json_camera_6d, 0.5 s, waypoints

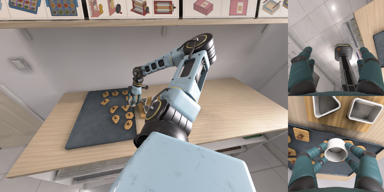R -79 35 679, -26 78 57, 41 62 -67, 40, tips 19 -28 131, 19 28 131, -19 28 131, -19 -29 131. L -528 263 106, 0 74 67, 34 -63 70, 112, tips 19 66 131, 19 -66 131, -19 -66 131, -19 66 131. Base. Head -70 42. Camera 578, 0 -74 -67
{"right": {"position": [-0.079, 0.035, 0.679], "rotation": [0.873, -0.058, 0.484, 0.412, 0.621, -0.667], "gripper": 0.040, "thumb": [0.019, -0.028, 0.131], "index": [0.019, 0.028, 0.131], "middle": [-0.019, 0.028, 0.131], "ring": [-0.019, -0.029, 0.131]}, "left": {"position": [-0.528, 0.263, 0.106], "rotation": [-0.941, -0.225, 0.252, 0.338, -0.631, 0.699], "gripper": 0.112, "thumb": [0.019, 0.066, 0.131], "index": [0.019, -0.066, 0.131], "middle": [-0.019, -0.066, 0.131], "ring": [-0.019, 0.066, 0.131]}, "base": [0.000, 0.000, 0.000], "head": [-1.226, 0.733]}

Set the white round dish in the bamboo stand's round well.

{"right": {"position": [0.144, 0.022, 0.695], "rotation": [0.875, -0.061, 0.481, 0.412, 0.616, -0.671], "gripper": 0.026, "thumb": [0.019, -0.017, 0.128], "index": [0.019, 0.011, 0.126], "middle": [-0.019, 0.011, 0.126], "ring": [-0.019, -0.011, 0.126]}, "left": {"position": [-0.528, 0.263, 0.106], "rotation": [-0.941, -0.227, 0.250, 0.338, -0.630, 0.700], "gripper": 0.112, "thumb": [0.019, 0.066, 0.131], "index": [0.019, -0.066, 0.131], "middle": [-0.019, -0.066, 0.131], "ring": [-0.019, 0.066, 0.131]}, "base": [0.000, 0.000, 0.000], "head": [-1.225, 0.733]}
